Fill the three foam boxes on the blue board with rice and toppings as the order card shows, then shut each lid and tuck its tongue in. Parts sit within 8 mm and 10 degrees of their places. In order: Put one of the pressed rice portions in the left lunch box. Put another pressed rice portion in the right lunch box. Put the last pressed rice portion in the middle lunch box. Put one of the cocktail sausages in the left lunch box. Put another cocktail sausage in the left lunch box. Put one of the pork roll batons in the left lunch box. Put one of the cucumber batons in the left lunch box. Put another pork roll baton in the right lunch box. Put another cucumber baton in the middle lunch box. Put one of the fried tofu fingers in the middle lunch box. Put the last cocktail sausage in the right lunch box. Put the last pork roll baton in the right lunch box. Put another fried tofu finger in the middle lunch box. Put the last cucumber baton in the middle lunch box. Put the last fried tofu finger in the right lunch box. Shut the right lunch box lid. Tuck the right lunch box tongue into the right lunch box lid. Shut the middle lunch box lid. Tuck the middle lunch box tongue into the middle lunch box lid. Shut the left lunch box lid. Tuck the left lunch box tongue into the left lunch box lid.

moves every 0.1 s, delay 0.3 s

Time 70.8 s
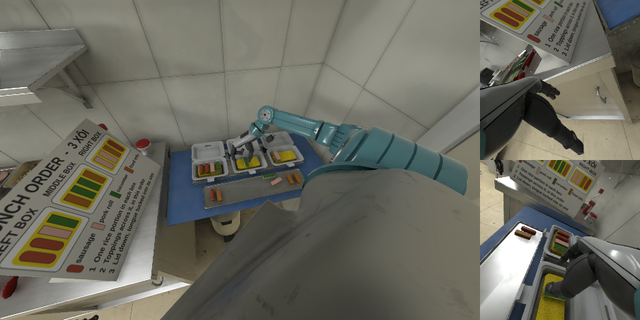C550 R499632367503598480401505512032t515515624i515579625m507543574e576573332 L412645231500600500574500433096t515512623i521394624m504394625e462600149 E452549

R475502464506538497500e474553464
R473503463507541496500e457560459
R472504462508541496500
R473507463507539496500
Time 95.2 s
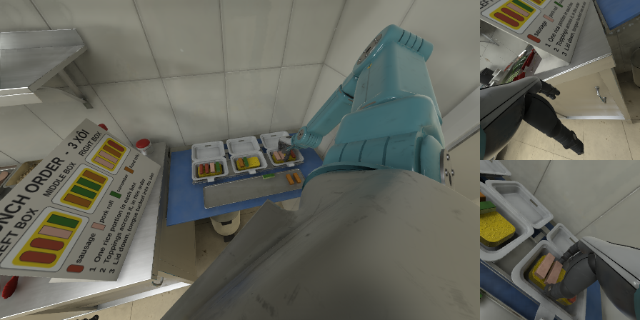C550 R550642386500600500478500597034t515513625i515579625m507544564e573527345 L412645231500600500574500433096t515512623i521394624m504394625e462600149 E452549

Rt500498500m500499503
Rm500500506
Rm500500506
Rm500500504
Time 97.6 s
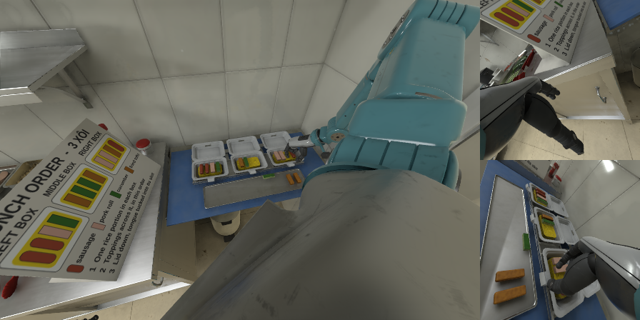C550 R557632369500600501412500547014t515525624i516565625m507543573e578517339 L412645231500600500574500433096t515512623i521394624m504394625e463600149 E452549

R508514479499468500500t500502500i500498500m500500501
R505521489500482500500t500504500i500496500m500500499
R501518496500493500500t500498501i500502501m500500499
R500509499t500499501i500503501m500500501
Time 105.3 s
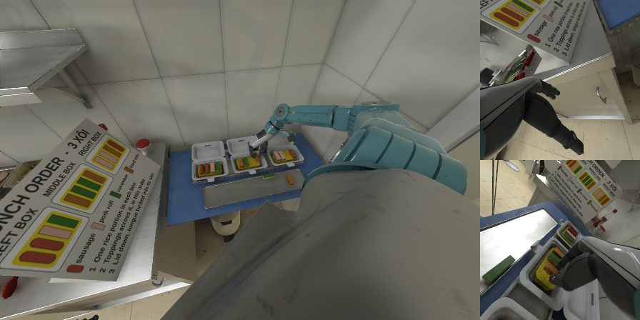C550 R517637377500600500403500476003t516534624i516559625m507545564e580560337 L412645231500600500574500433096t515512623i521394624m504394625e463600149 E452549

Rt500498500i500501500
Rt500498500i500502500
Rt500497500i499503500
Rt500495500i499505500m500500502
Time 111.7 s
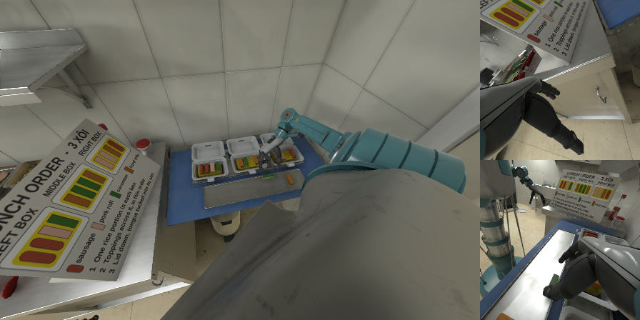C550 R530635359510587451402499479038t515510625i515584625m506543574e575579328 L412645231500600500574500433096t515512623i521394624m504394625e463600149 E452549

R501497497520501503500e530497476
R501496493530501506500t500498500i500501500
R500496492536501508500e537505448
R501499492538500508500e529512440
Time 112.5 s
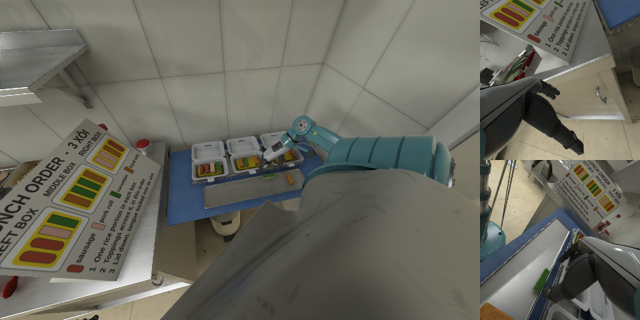C550 R530635358499600508402501480041t515508625i515585625m506543574e592581307 L412645231500600500574500433096t515512623i521394624m504394625e463600149 E452549

R499508500
hold
hold
hold
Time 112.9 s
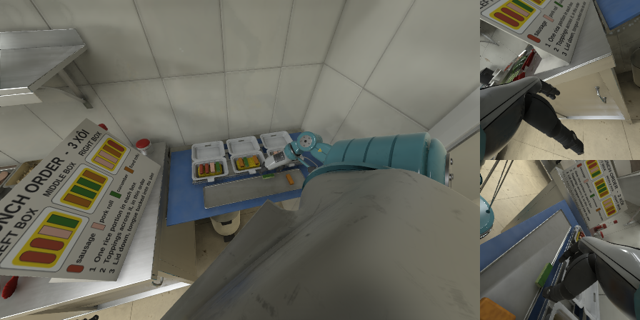C550 R530641358495596526402500481041t515508625i515585625m506543574e593585294 L412645231500600500574500433096t515512623i521394624m504394625e463600149 E452549

hold
R500505500
R499510499
R499513499
R500513499t500502500i500497500
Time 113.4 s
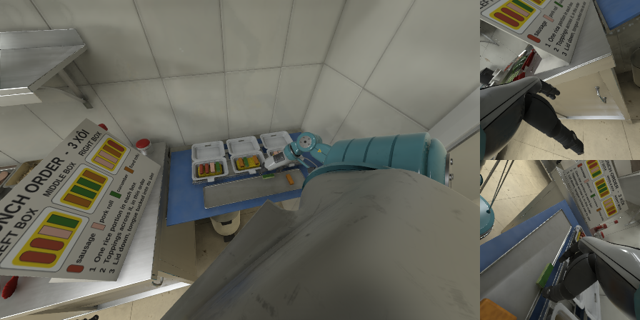C550 R530641358495597526402500481041t515508625i515585625m506543574e593586294 L412645231500600500574500433096t515512623i521394624m504394625e463600149 E452549

R500511500t500504500i500495500
R500507500t500504500i500495500
Rt500504500i500495500
R500501500t500503500i500495500
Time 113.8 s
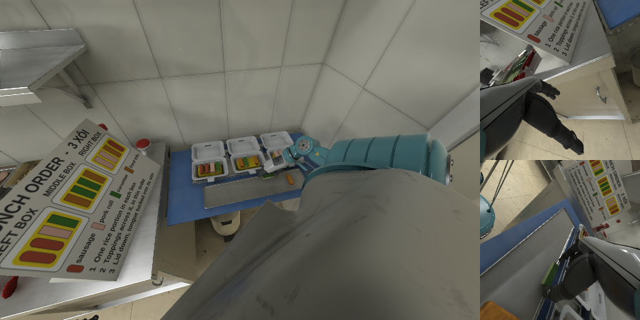C550 R530646357495597525402500481041t515509625i515585625m506543574e592587294 L412645231500600500574500433096t515512623i521394624m504394625e463600149 E452549

Rt500503500i500495500
Rt500501500i500498500
Rt501506499i501495499m500500498
Rt500510499i501491499m500500497
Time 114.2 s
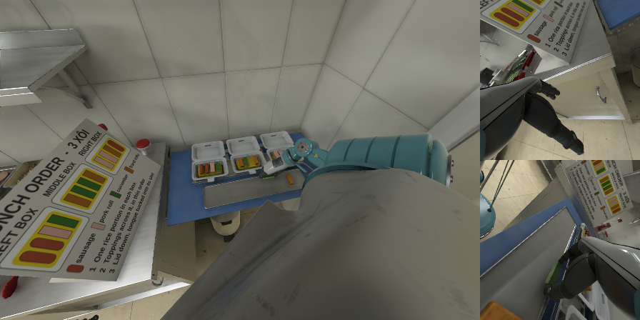C550 R530648357495597525402500481034t515512625i515578625m506543574e591588294 L412645231500600500574500433096t515512623i521394624m504394625e463600149 E452549

Rm500500497
R500495500t500510499i501490499m500500497
R500487500t501509499i501491499m500500497
R500478500t501508499m500500497
R501471500i501492499m500500497
R500470500t500507499m500500497
R500474500i500493499m500500497
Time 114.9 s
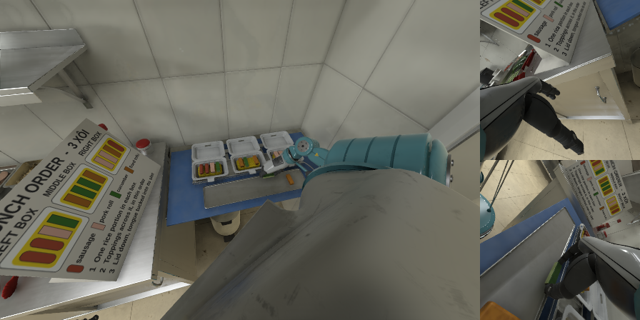C550 R530645357495597526402500481031t515514624i515577625m506543570e592587294 L412645231500600500574500433096t515512623i521394624m504394625e463600149 E452549

R500483500m500500497
R500492500t500507500m500501498
hold
hold
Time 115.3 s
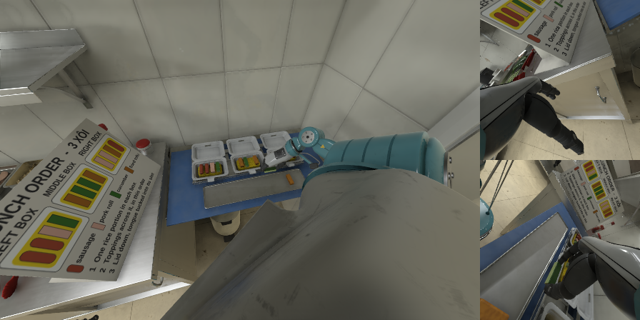C550 R530634357495597526402500481031t515514624i516577625m506543566e595583295 L412645231500600500574500433096t515512623i521394624m504394625e463600149 E452549

hold
Rt501507499e504494502
Re511482508
R501500500e516471513
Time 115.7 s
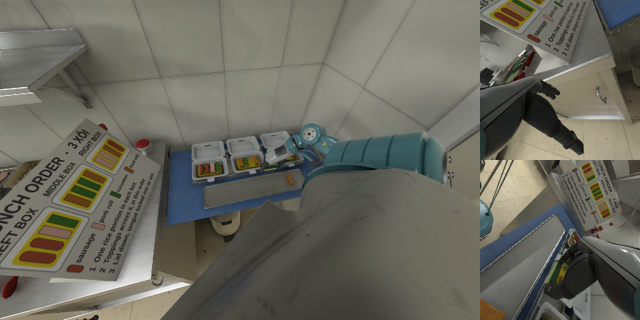C550 R530632357496597525402500481032t515514624i515577625m506544564e595583295 L412645231500600500574500433096t515512623i521394624m504394625e463600149 E452549

Re516466516
R500500500500500501500e513466517
Re511466517
Re507467519
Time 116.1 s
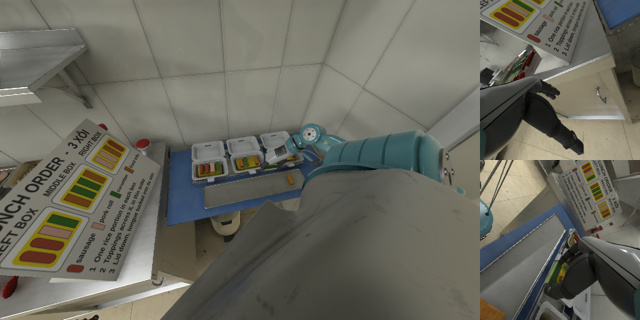C550 R530632357496597525402501481032t516514624i515577625m506544564e599576298 L412645231500600500574500433096t515512623i521394624m504394625e463600149 E452549

R489496502502501506500
R468488505507501517500
R451479508511503527500
R446471512513507532500
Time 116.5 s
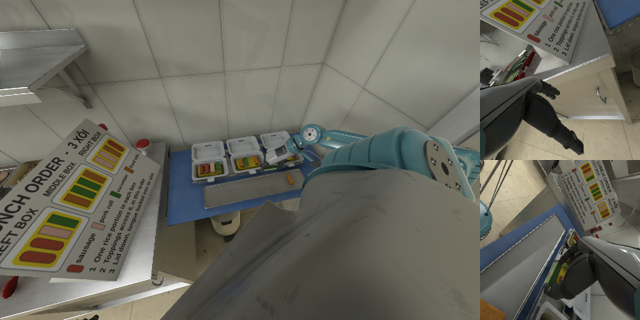C550 R530632357495597525402500481032t516514624i515577625m506544564e603562305 L412645231500600500574500433096t515512623i521394624m504394625e463600149 E452549

R450466516513512533500
R459464520511517533500
R470466524509521530500
R482471527506526527500
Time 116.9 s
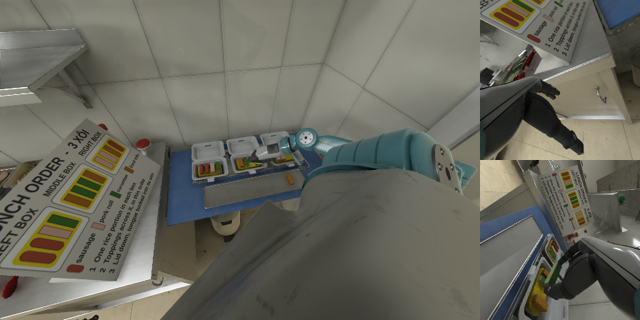C550 R512624361467586538406471484032t516514624i515577625m506544564e600573301 L412645231500600500574500433096t515512623i521394624m504394625e463600149 E452549

R493479527502528521500
R501489524499526516500e503494511
R506496521497524512500e512481526
R511505520493526509500t499507500e508483528
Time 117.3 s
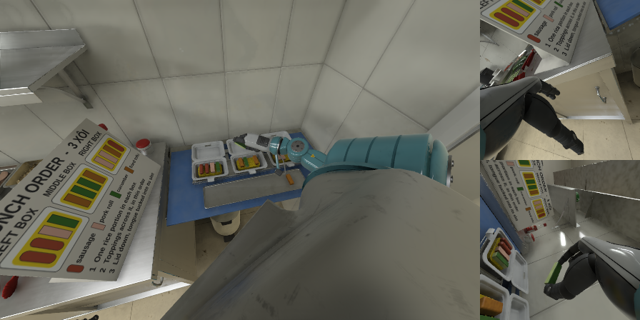C550 R498609372450561561424435504032t516514624i515577625m506544564e588592290 L412645231500600500574500433096t515512623i521394624m504394625e463600149 E452549

R515516519488528505500
R516523515485527502500
R515527511482525499500
R513530506480522497500
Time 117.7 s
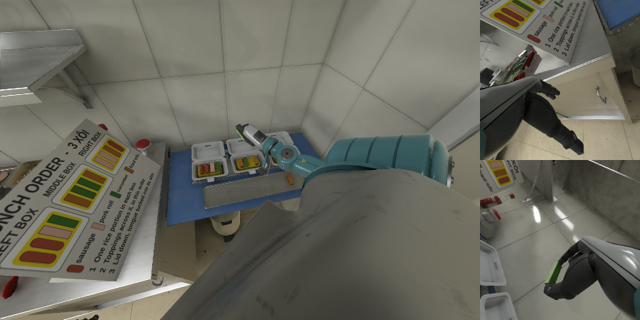C550 R501607382464557574445423532032t516513624i515577625m506544564e590587298 L412645231500600500574500433096t515512623i521394624m504394625e462600149 E452549

R510530501479519495500
R507528497479516494500e485504517
R504526495479514493500e484504518
R502522493479511493500
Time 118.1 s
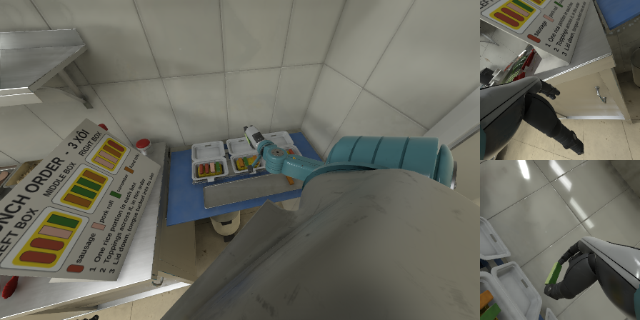C550 R508619387490574566463435566032t515513625i515577625m506544564e586588304 L412645231500600500574500433096t515512623i521394624m504394625e463600149 E452549

R500517491479508493500
R498511490479506493500
R497507490480505493500
R497504490482503493500
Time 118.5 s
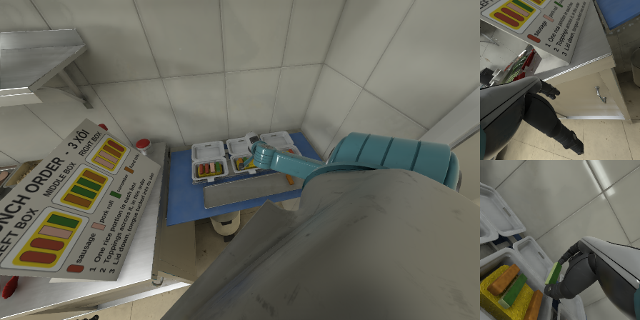C550 R511630384509590542474462589032t515513625i515577625m506544564e580590311 L412645231500600500574500433096t515512623i521394624m504394625e463600149 E452549

R498501491485502494500
R499499494490501496500
hold
hold
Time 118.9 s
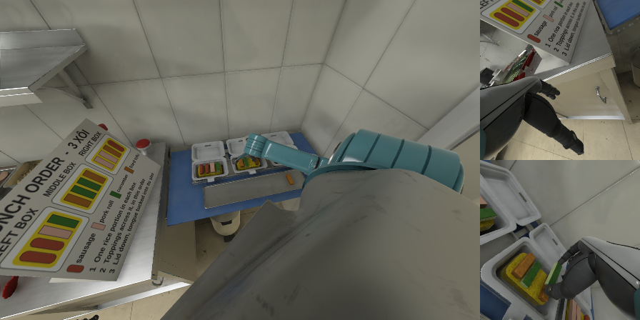C550 R511634378521597514478490597032t515513625i515577625m506544564e573591317 L412645231500600500574500433096t515512623i521394624m504394625e463600149 E452549

hold
hold
R499509500500500499500
R499518500
R499520500500499499500t502507499
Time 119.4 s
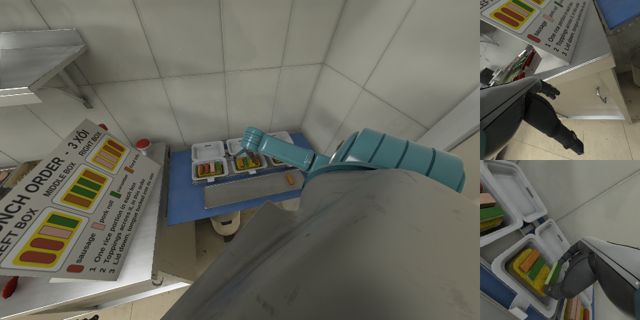C550 R510634376524597505478500598032t515513625i515577625m506544564e571591319 L412645231500600500574500433096t515512623i521394624m504394625e463600149 E452549

R500516500t501505500i500495500
R500510499t500502500i500498500
R500505499t499499500i500501500
Rt499499500i500501500
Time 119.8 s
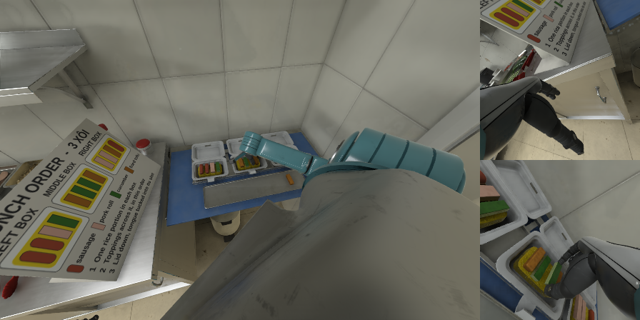C550 R510639377526597505478500598032t515513625i515577625m506544564e570593318 L412645231500600500574500433096t515512623i521394624m504394625e463600149 E452549

Rt499498500i500502500
Rt500498500i500502500
Rt500496500i500505500m500500502
Rt500497500m500499505
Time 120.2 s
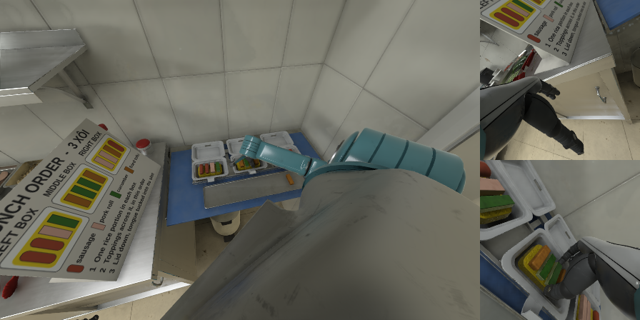C550 R510642376526596506478500597036t515511625i514579625m506544564e569593317 L412645231500600500574500433096t515512623i521394624m504394625e463600149 E452549

Rt500499500m500499507
R500493500m500500506
R501481500t501500500i501501500m500500505
R509474496500500502500
R523476487499500504500m500500502e532482495
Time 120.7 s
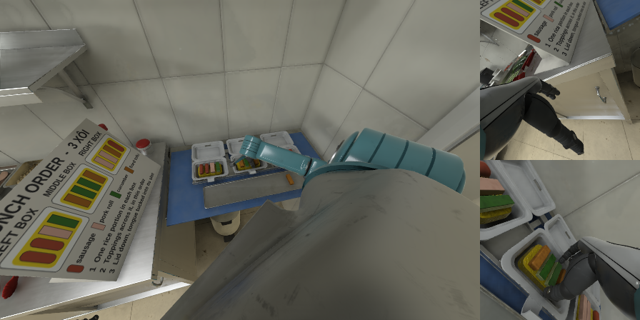C550 R510642376526596506478500597039t515509625i514584625m506543570e569593317 L412645231500600500574500433096t515512623i521394624m504394625e463600149 E452549

R538485479498500507500e544485474
R550495473498500509500e549487452
R557501470498501509500e550484438
R560503468498501509500
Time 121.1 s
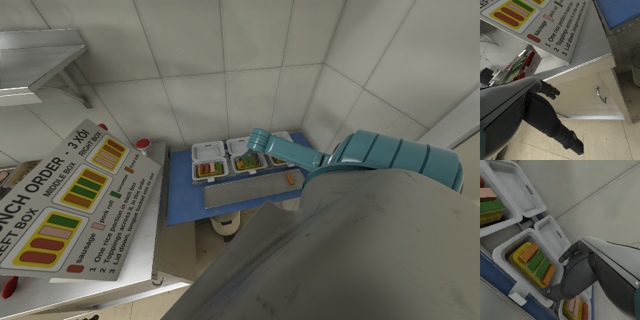C550 R516633373522597505478500597040t515509625i515584625m506543574e576589317 L412645231500600500574500433096t515512623i521394624m504394625e463600149 E452549

R558505469498500509500
R553509473498500508500e525474437
R541514480498500506500e509488450
R523521489
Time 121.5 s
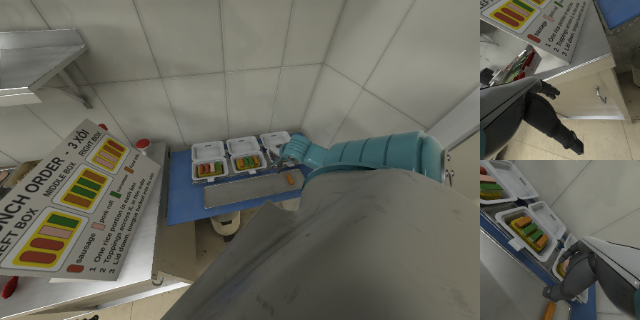C550 R539633361508600502478500598040t515509625i515584625m506543574e596582294 L412645231500600500574500433096t515512623i521394624m504394625e462600149 E452549

R508521496500500501500
R501513499
hold
hold
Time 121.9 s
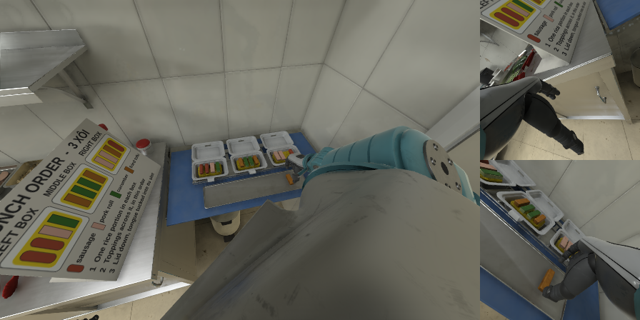C550 R552639353500600500478500597040t515509625i515584625m506543574e602576273 L412645231500600500574500433096t515512623i521394624m504394625e462600149 E452549

hold
hold
R500505501
R500510501499500500500
R501514500
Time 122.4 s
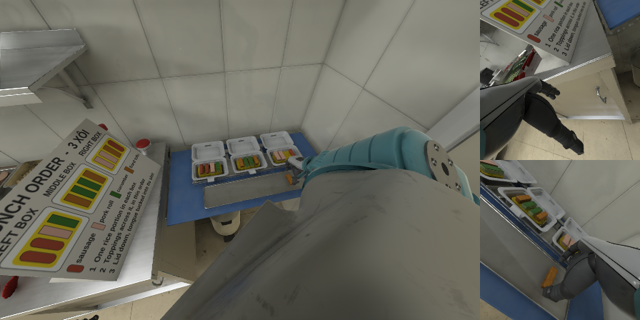C550 R553641353500600501478500597040t515509625i515584625m506543574e601577272 L412645231500600500574500433096t515512623i521394624m504394625e463600149 E452549

R500513500t500502500i500497500
R500511500t500504500i500495500
R500507500i500495500
Rt500504500i500495500
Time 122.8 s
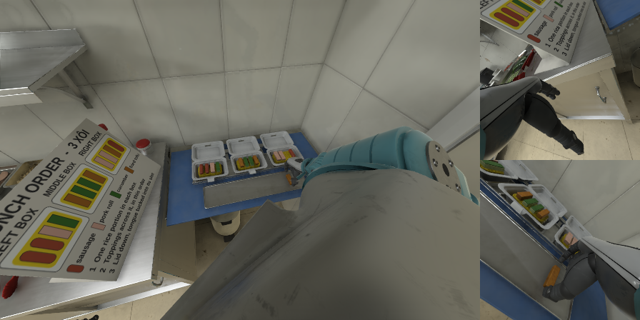C550 R553645353500600500478500597040t515509625i515584625m506543574e600579273 L412645231500600500574500433096t515512623i521394624m504394625e463600149 E452549

R500501500t500503500i500495500
Rt500503500i500495500
Rt500501500i500498500
Rt500505499i500495499m500500499
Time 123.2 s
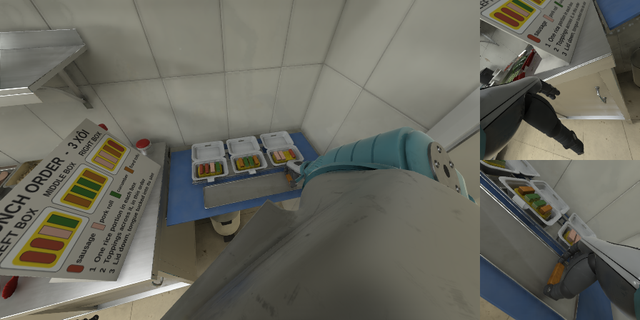C550 R553648353500600500478500597034t516513625i515579625m506543574e599580273 L412645231500600500574500433096t515512623i521394624m504394625e463600149 E452549

Rt501510499i501491499m500500497
hold
R500492500t500510499i501490499m500500497
R500479500i500491499m500500497
R500467505t500508499i500492499m500500497e506491502
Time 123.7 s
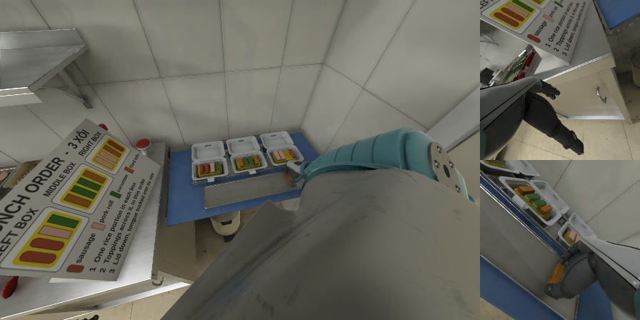C550 R553648353500600500478500597030t516515624i515576625m506544572e599580273 L412645231500600500574500433096t515512623i521394624m504394625e463600149 E452549

R501462513t500507499i500494499m500500497e503496507
R502469530m500500497e496508520
R503484550500500501500m500500497e493510540
R504497562m500500497
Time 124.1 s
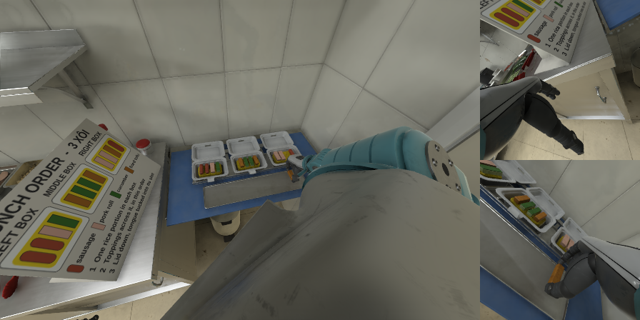C550 R553639355500600500478500597028t515516624i515574625m506544568e601578273 L412645231500600500574500433096t515512623i521394624m504394625e463601149 E452549

R504501564t500505500m500501498
R503507550
R502517530t500507499i501493499
R501523512t500507499
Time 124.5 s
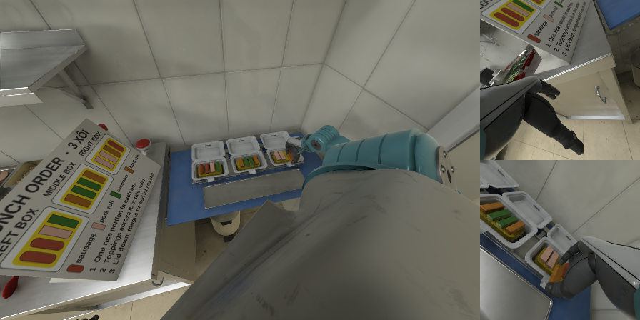C550 R554633375499600499478501597027t515517624i515574625m506544565e599580287 L412645231500600500574500433096t515512623i521394624m504394625e463600149 E452549

R500522503
R500516500t500503500i500497500
R500509499t500499500i499500500
Rt500498500i500501500
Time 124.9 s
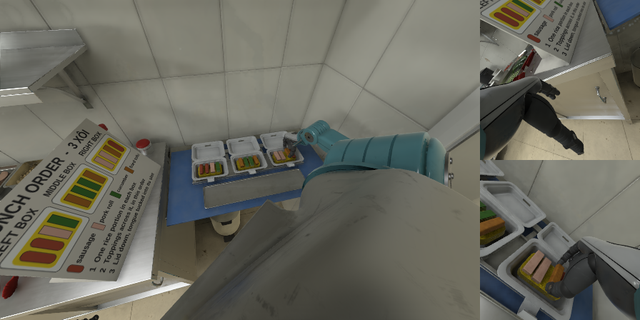C550 R555639387499600499478501597027t515518624i515574625m506545564e595581300 L412645231500600500574500433096t515512623i521394624m504394625e463600149 E452549

Rt500498500i500502500
Rt500498500i500502500
Rt500497500i500503500
Rt500494500i500507500m500499504
Rt500495500m500500506
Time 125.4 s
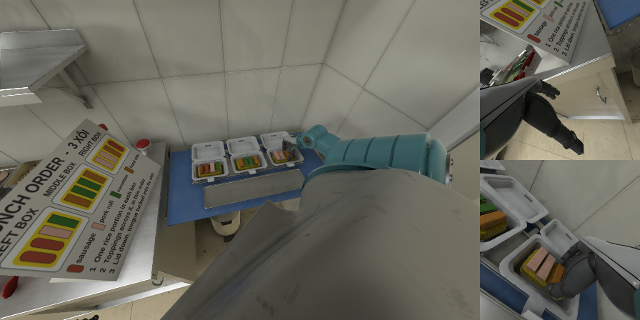C550 R555643387499600500478500598030t515515624i515576625m506545564e594582300 L412645231500600500574500433096t515512623i521394624m504394625e463600149 E452549

Rt500497500m500500506
Rm500500506
R500491501
R499479502t500503500i500498500m500499503
R496473512t500509500i500492500m500500502
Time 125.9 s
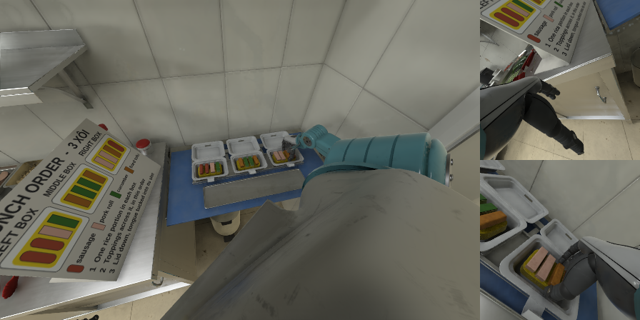C550 R555643387499600500478500598038t515510624i515582625m506544569e594582300 L412645231500600500574500433096t515512623i521394624m504394625e463600149 E452549

R493476525t500512500i500488500
R488487542t500511500i500489500
R484497553t500501500i500498500
R483502559t500498500i500499500
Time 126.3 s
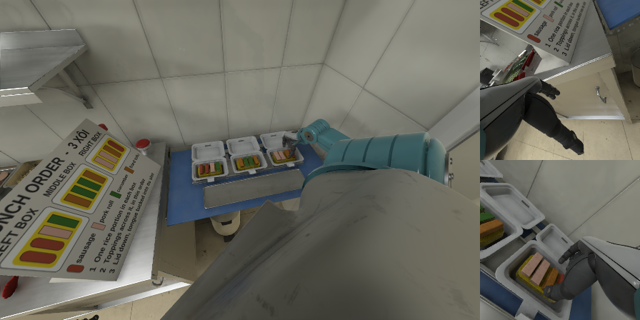C550 R554636389499600500478500598034t515513624i515580625m506543574e595580302 L412645231500600500574500433096t515512623i521394624m504394625e462601149 E452549

R483503558t500502500i500498500e464489551
R487502549501500499500e465491541
R491501536t500505500e470496527
R494501520t500504499i500496499m500500499
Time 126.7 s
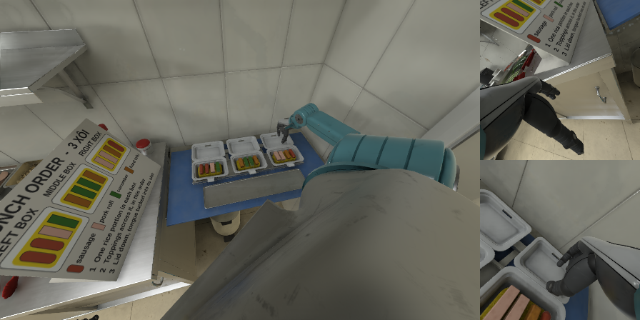C550 R548633408499600499478501598024t515520624i515573625m506544574e586576321 L412645231500600500574500433096t515512623i521394624m504394625e463600149 E452549

Rt500501500i500499500m500499500
Rt500502500i500498500m500500499
R500500500t501505499i501495499m500500498
Rt500500501i500501500m500501500
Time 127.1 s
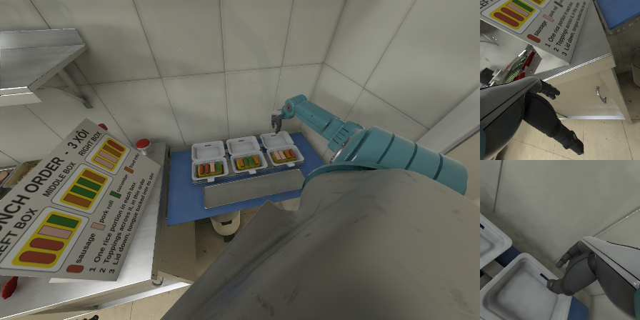C550 R544633424500600499478501598018t515524624i515569625m506544574e574574333 L412645231500600500574500433096t515512623i521394624m504394625e463600149 E452549

Rt500499500m500500501
hold
hold
Rt500499500
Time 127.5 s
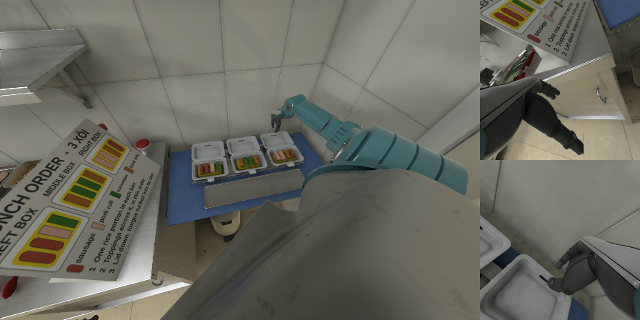C550 R544633424500600500478500598013t516527624i516566625m506544573e573574334 L412645231500600500574500433096t515512623i521394624m504394625e463600149 E452549

R500505499
R499515499
R499523499
R499523500
R500520499
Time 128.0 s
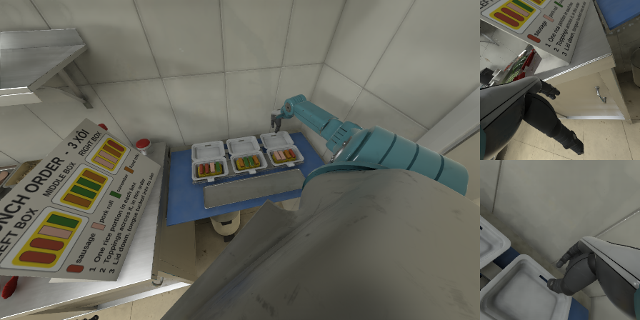C550 R544634424500600500478500598017t515525624i515569625m506543574e573574334 L412645231500600500574500433096t515512623i521394624m504394625e463600149 E452549

R500514499
R501507497
R502496495
R502485493t500498500i500501500
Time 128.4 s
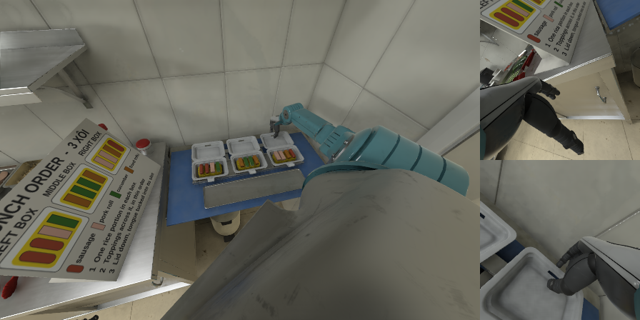C550 R544643424500600500478500598017t515524624i515569625m506543574e569578333 L412645231500600500574500433096t515512623i521394624m504394625e463600149 E452549

R502474493
R503468490500500501500t500496500i500503500
R504464486i500503500
R504465481t500496500i500505500
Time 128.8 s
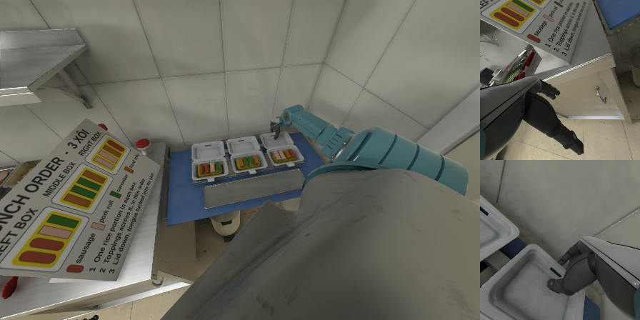C550 R544642422500600500478500598018t515524624i515570625m506543574e572577332 L412645231500600500574500433096t515512623i521394624m504394625e463600149 E452549

R505466475t500497500
R506469470t500496500i500504500
R508474465t500496500i500503500
R509479462t500496500i500504500
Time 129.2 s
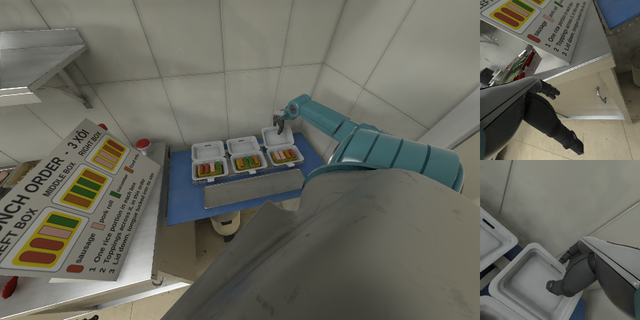C550 R546628417500600501478499598023t515520624i515573625m506543574e583571328 L412645231500600500574500433096t515512623i521394624m504394625e462600149 E452549

R511485459t500495500i500504500
R511491457
R511499456t501495500i500504500
R510505457
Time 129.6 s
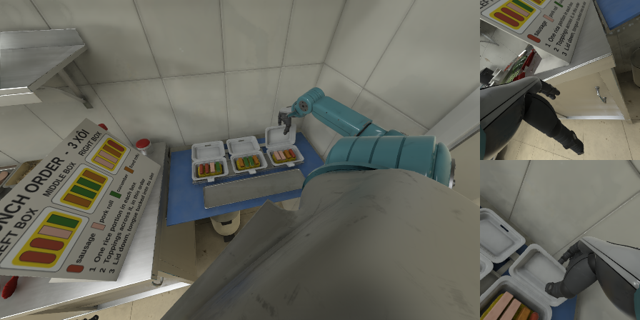C550 R548617403499600501478499597030t515516624i515578625m506543574e593570317 L412645231500600500574500433096t515512623i521394624m504394625e463600149 E452549

R509510460t500495500i500505500
R508512466t500497500i500503500
R506512474t500495500i500505500
R504507484t500497500i500503500
